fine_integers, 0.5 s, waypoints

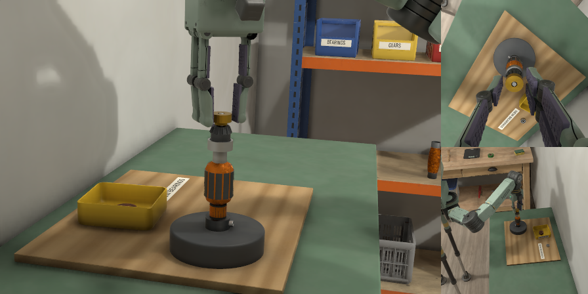R 669 -46 1019, 0 1 -100, 81 58 0, 35. Camera 502 691 1160, 21 -95 -24, -97 -23 3
66897,-4644,101921,-14349,-27884,-47,3514

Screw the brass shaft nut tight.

66906,-4607,101932,2436,-31255,-46,3517
